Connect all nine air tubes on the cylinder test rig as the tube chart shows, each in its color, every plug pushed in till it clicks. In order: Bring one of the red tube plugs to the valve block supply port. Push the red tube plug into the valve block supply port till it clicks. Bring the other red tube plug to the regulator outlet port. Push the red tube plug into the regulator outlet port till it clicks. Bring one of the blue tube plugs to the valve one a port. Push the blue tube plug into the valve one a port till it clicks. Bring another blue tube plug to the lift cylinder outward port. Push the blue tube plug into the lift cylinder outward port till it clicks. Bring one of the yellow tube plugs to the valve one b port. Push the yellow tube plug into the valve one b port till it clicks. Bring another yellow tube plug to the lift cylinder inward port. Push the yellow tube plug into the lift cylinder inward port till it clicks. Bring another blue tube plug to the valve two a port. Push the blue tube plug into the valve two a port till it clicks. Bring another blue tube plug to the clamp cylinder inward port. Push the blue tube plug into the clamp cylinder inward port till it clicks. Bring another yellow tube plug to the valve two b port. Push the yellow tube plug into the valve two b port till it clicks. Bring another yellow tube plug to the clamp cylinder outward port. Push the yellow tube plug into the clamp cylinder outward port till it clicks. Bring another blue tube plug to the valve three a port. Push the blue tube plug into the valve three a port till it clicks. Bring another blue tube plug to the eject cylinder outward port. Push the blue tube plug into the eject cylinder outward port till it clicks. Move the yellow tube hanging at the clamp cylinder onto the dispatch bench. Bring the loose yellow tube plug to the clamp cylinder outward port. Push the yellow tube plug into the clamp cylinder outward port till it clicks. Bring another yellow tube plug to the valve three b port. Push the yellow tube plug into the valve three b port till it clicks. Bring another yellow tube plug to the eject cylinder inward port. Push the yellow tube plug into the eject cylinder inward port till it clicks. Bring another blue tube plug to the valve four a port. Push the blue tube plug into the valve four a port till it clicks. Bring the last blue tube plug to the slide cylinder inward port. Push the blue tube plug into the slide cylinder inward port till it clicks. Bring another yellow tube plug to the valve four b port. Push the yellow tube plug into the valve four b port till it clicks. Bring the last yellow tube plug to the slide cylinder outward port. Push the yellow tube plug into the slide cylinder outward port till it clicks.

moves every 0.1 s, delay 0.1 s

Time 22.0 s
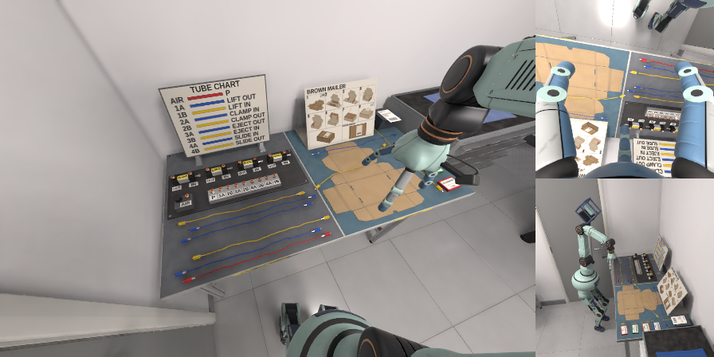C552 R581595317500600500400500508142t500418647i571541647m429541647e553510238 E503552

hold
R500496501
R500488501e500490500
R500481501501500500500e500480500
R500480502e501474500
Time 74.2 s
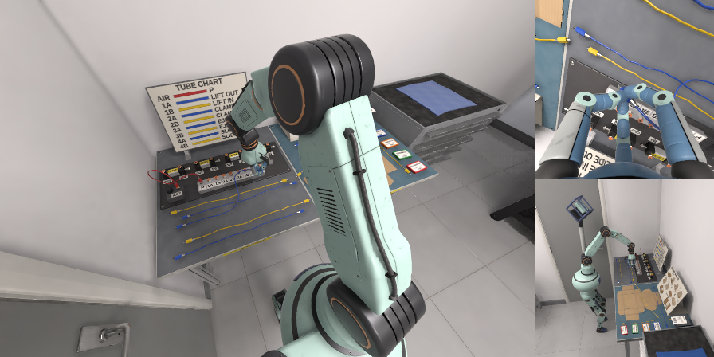C553 R493647371514599503404514477000t500496641i510502644m490502644e518533309 E480553

R445499505493505530500
R444501506494505531500
R444504505494505531500
R445507505495505531500
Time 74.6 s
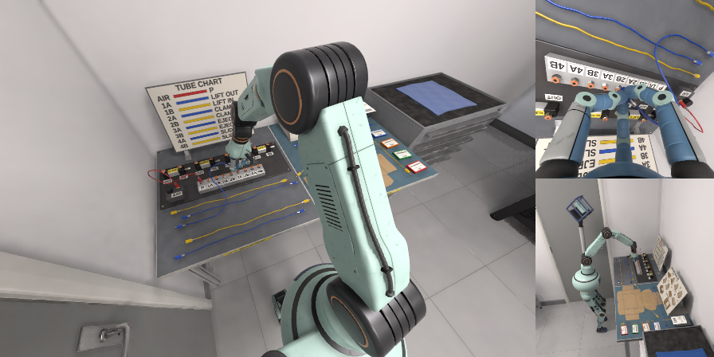C553 R468646373471596495406471485000t500496640i510502644m490502644e518536314 E480553

R448511504496505530500
R454515504497505525500
R463519504499504518500
R478520502500502510500
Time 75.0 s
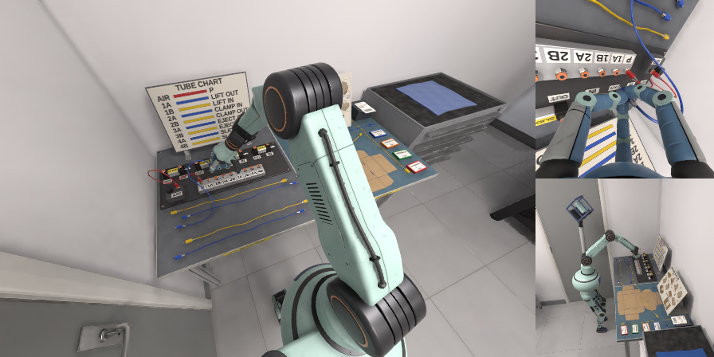C553 R444649376436576493424435493000t500497640i510502644m490502644e515546321 E480553

R491518500
R497511500
R499506500
Ri466484468
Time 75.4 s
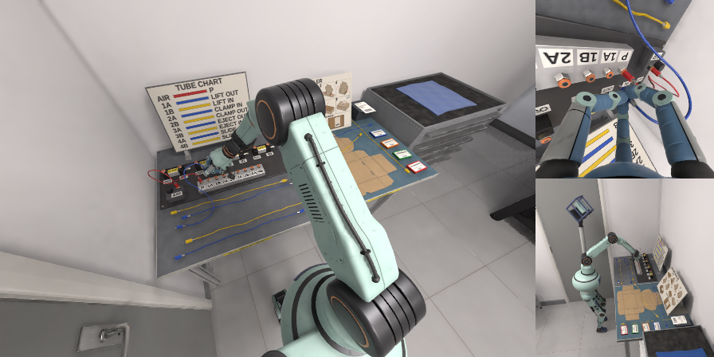C553 R438656376429570495430429494000t500497640i510502644m490502644e512552325 E480553

hold
hold
hold
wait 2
R500507499501500500500
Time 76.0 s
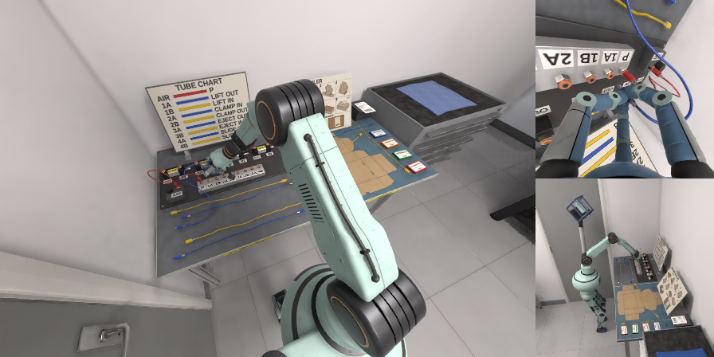C553 R438656376429570495430429494000t500497640i509502644m490502644e512552325 E480553

R500512499502500501500
R500512499502500501500
R500509500
R500508500
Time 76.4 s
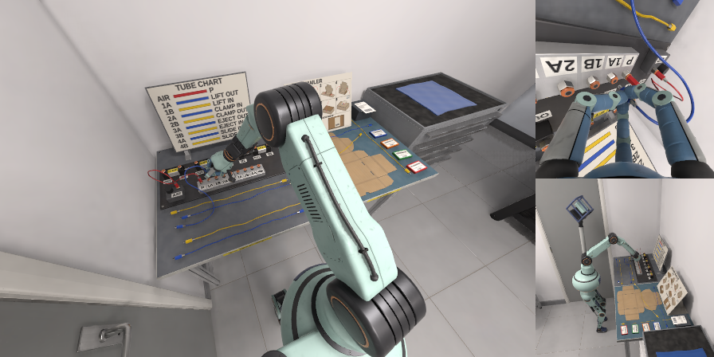C553 R438660376428570496431428493000t500497640i509502644m490502644e511554326 E480553

R500508500
R500507500
R500507500
hold
